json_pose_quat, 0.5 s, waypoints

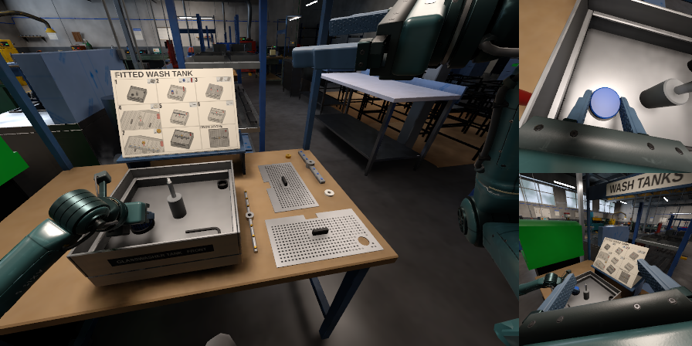R 411 -152 497, 71 70 -7, 68 -67 28, 110. L 537 250 94, 65 1 -76, 0 -100 -1, 48. Base. Head -10 34. Camera 116 -15 494, 82 -14 -56, -17 -99 0
{"right": {"position": [0.411, -0.152, 0.497], "rotation": [0.163, -0.631, -0.370, -0.662], "gripper": 0.110}, "left": {"position": [0.537, 0.250, 0.094], "rotation": [0.005, -0.939, 0.000, -0.345], "gripper": 0.048}, "base": [0.000, 0.000, 0.000], "head": [-0.170, 0.596]}

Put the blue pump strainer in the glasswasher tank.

{"right": {"position": [0.411, -0.152, 0.496]}, "left": {"position": [0.536, 0.250, 0.093], "rotation": [0.007, -0.940, 0.001, -0.341], "gripper": 0.064}}
